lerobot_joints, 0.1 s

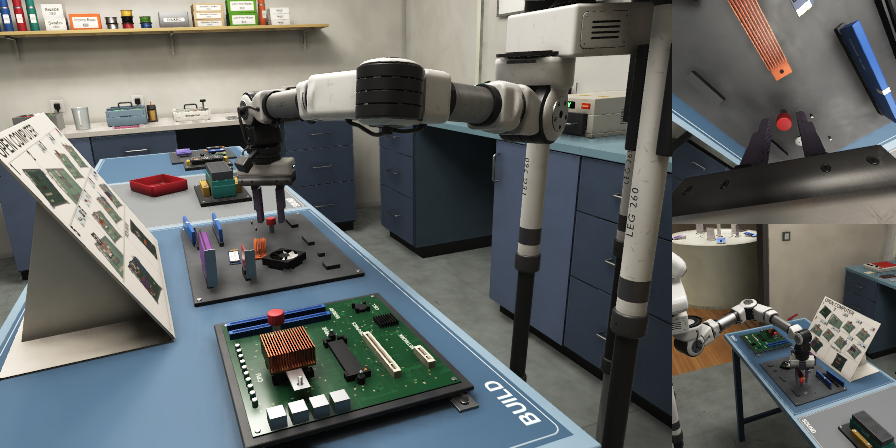R joints -30 100 94 102 80 82 -140, 713 -187 35, -1 -4 -100, 93 -36 0, 33. Torso joints 639. Base. Camera 805 848 335, -21 -93 -30, -97 23 -5
{"j1.pos": -30.2, "j2.pos": 99.9, "j3.pos": 94.2, "j4.pos": 101.8, "j5.pos": 79.7, "j6.pos": 82.2, "j7.pos": -139.7, "grip.pos": 30, "t1.pos": 638.7, "forward.pos": 0.0, "left.pos": 0.0, "turn_left.pos": 0.0}

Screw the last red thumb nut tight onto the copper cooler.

{"j1.pos": -29.2, "j2.pos": 100.9, "j3.pos": 94.8, "j4.pos": 101.8, "j5.pos": 80.3, "j6.pos": 82.9, "j7.pos": -140.6, "grip.pos": 30, "t1.pos": 638.7, "forward.pos": 0.1, "left.pos": 0.0, "turn_left.pos": 0.0}
